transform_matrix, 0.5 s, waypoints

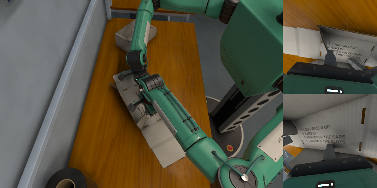R 523 -68 15, -15 41 -90, 20 -88 -43, 0. L 547 54 67, 1 0 -100, 23 -97 1, 0. Base. Camera 684 395 789, -15 -52 -84, -97 24 3
right matrix: 0.969 0.196 -0.148 0.523 0.240 -0.881 0.407 -0.068 -0.050 -0.430 -0.901 0.015; gripper: 0.000
left matrix: 0.972 0.235 0.010 0.547 0.235 -0.972 -0.003 0.054 0.009 0.005 -1.000 0.067; gripper: 0.000
base: 0.000 0.000 0.000

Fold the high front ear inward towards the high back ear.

right matrix: 0.969 0.197 -0.150 0.523 0.241 -0.885 0.398 -0.068 -0.054 -0.422 -0.905 0.003
left matrix: 0.970 0.241 0.007 0.452 0.241 -0.970 -0.004 0.047 0.006 0.005 -1.000 0.117
